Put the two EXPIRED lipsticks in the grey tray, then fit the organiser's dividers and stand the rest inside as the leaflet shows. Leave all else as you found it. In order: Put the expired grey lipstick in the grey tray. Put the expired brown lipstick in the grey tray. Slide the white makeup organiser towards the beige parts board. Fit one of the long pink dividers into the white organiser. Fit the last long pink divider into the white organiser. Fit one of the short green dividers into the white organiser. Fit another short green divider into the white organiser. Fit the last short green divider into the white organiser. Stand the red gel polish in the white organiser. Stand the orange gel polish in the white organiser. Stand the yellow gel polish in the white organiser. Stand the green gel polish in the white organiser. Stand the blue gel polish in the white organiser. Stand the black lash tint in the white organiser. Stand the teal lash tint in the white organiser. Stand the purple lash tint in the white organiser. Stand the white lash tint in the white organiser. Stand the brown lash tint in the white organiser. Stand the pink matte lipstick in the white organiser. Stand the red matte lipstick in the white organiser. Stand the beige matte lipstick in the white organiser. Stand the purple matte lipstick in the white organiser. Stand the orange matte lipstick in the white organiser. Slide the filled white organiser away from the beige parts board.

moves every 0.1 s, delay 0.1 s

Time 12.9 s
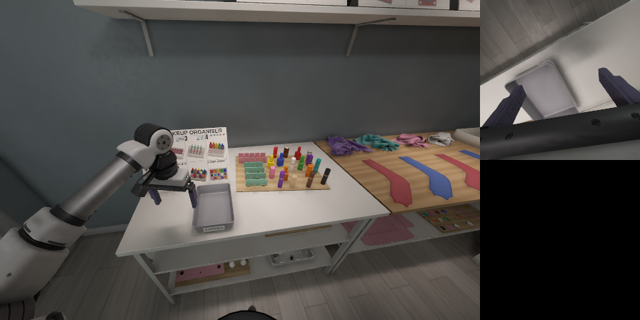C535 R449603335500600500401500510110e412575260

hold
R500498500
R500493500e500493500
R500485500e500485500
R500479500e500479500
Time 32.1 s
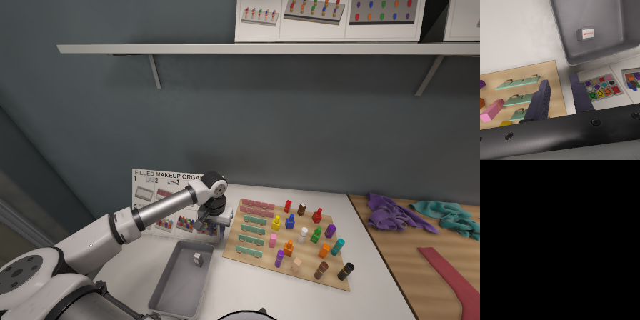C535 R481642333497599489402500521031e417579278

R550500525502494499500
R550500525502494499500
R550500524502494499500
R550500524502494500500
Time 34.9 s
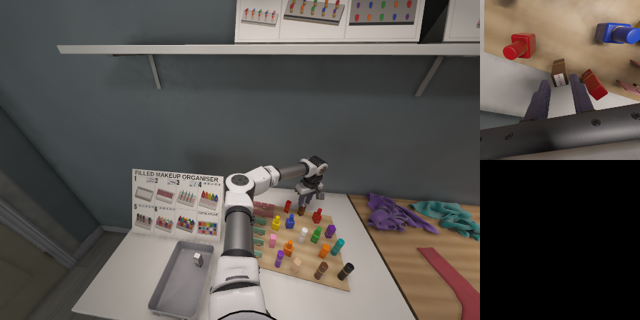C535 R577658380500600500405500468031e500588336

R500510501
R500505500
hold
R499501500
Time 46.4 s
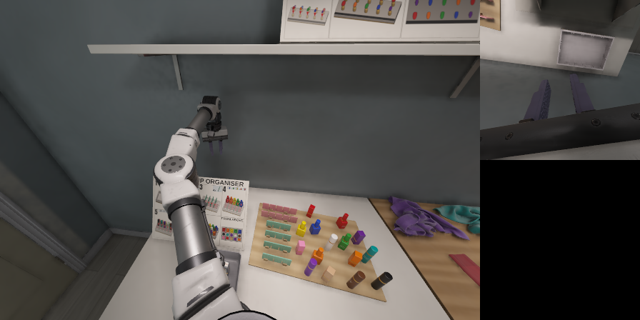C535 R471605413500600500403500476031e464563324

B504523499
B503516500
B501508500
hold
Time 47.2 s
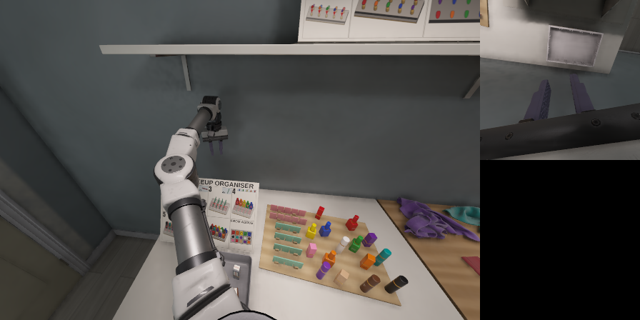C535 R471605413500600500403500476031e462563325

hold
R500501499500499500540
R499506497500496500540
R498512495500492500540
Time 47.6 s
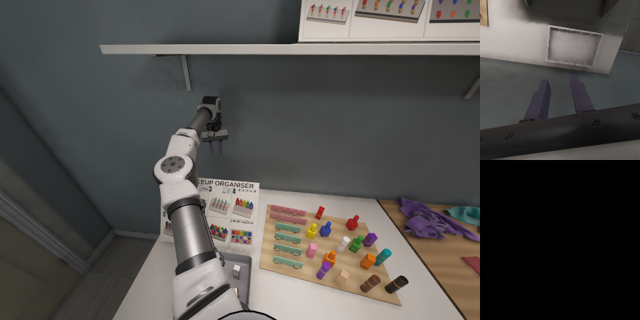C535 R471605413500600500403500475031e462563325

R498519492500487500540
R497524489500484500532
R498526489500482500500
R499527491500482500500
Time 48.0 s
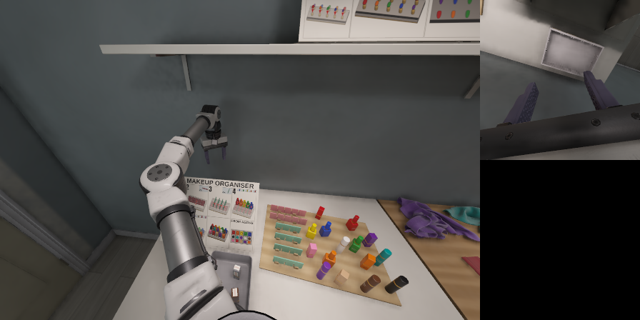C535 R470614409500600500410500456073e455566322

R500529494500482500500
R501529496500482500500
R502529497499482500500
R503528499500482499500
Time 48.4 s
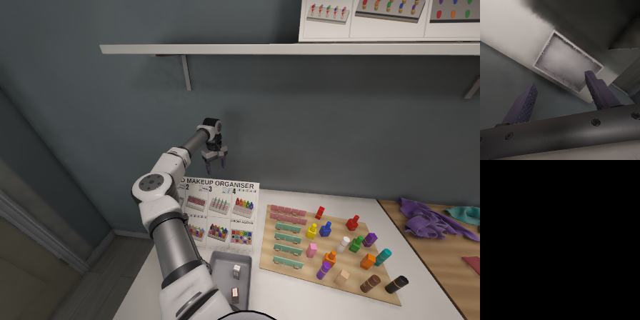C535 R471626406499600500426500433073e450572319

R504529500500483500500
R505529501500483500500
R506529502500482500500
R506528504500482500500
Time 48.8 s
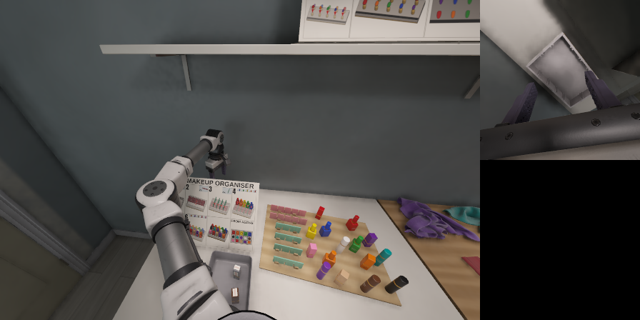C535 R473639406500600500446500416073e449578319

R506528505500482500500
R506528505500482500500
R506527505500483500500
R506525505500484500500
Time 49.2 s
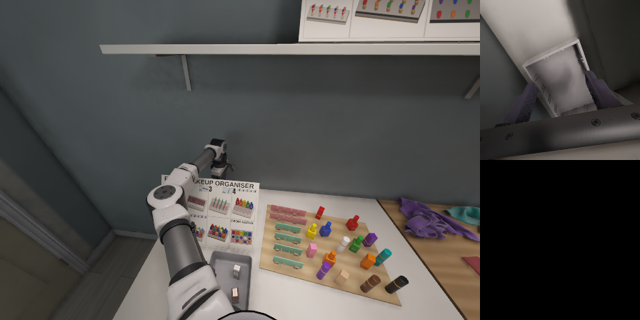C535 R475651408500600500471499404073e452584321

R505519504500488500500
R504513503500492500500
R501508501
R501504500501499500500
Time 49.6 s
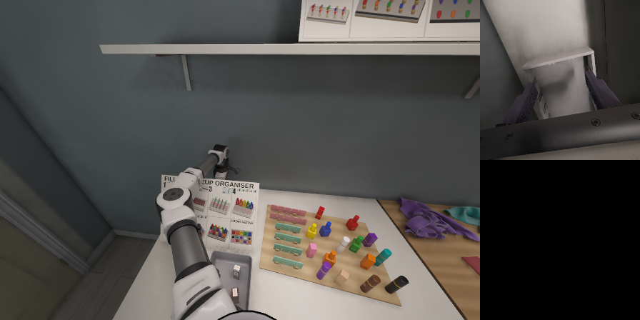C535 R477659410500600499487499401073e456589323

hold
R500500501500500500500
R500500501
hold
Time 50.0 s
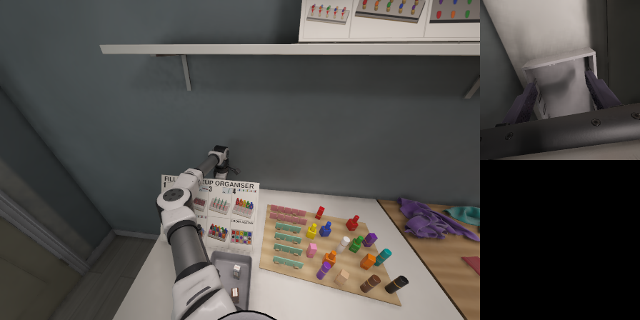C535 R477660410500600500487500401073e456589323

hold
Re501491502
R501500500e502482503
Re503475503
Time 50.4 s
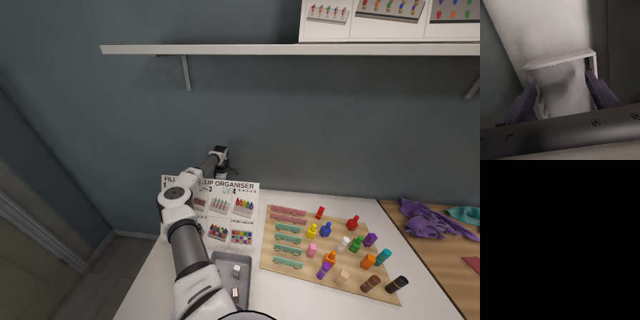C535 R477660410500600500487500401073e456588323

hold
R500499500e507476503
Re511472505
R500498501e512476505
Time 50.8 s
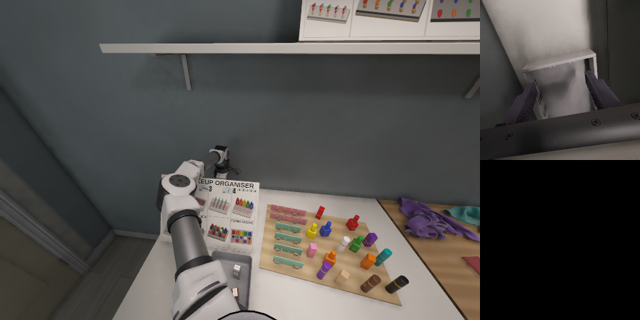C535 R477660409500600500488499401073e458578325

Re513480505
R501500501e514481504
Re514483503
Re511487502
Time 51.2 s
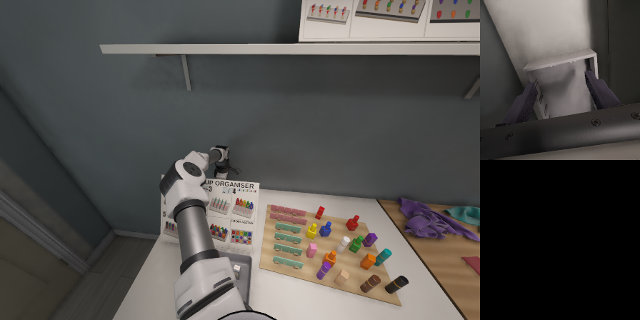C535 R477660410500600499488499401073e464569327

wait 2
R500500500
hold
R500501500
R500508499
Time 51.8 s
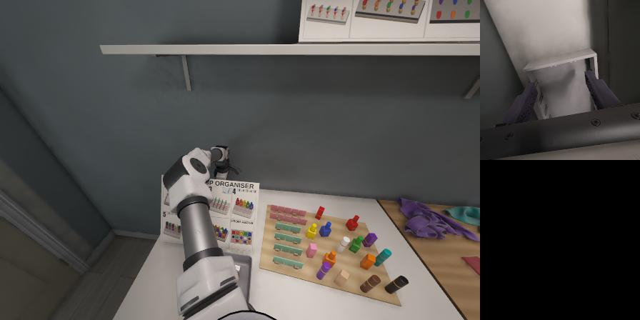C535 R477660410500600499488499401073e467566328

R500518499e495515499
R500521499e493520499
R499519498501500500500e492516499
R502512498e495510500
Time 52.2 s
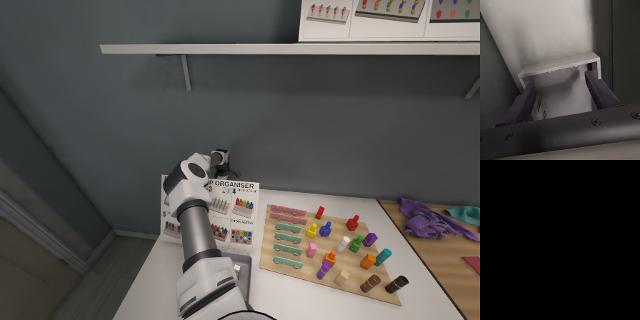C535 R477666409500600499488499401073e465571328

R506507498e498507501
R509503498e499504501
R510500499e498504500
R518500497
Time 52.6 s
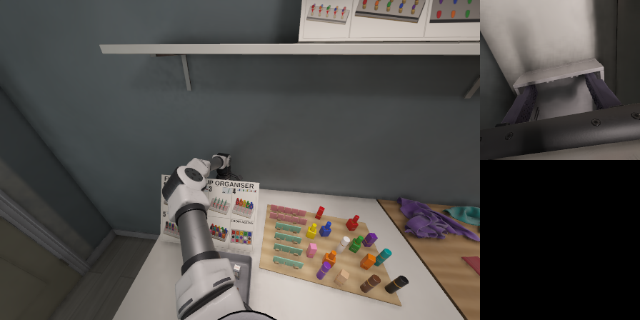C535 R479670408500600500488500401073e464574327

R528500495
R534500495
R535500495
R535500494
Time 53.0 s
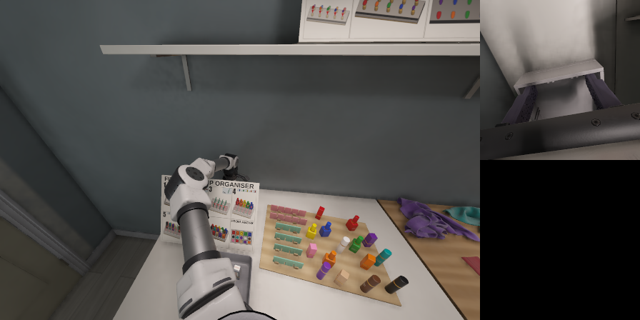C535 R489670407499600500488500401073e466574328

R535500494
R535500495
R535500495
R535500494
